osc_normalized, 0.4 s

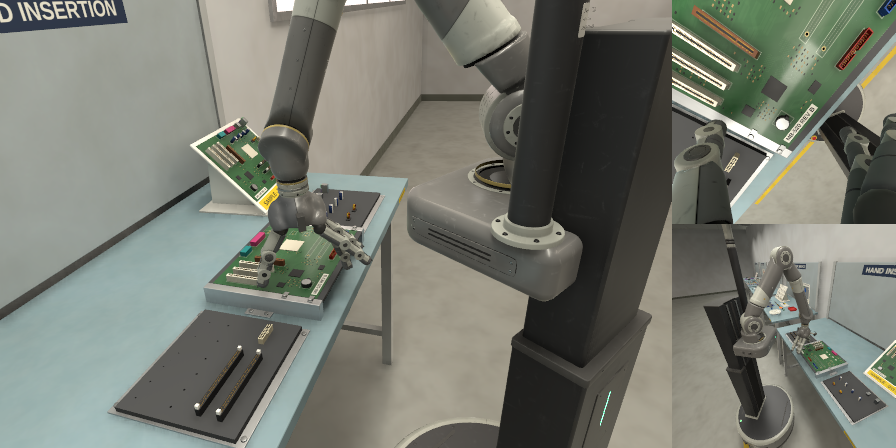R 352 251 81, -2 -3 -100, -42 -91 4, 152, tips 0 -91 176, 30 124 157, 0 89 178, -30 124 157. Base. Camera -322 658 575, 72 -53 -45, -61 -79 -6

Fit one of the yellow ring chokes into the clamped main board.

[0.190, -0.256, 0.065, -0.001, -0.001, 0.203, -0.64, 0.000, 0.087, -0.006, 0.000, 0.000, 0.000, 0.000, -0.100, -0.004, 0.000, 0.000, 0.000, 0.000, 0.000, 0.000]
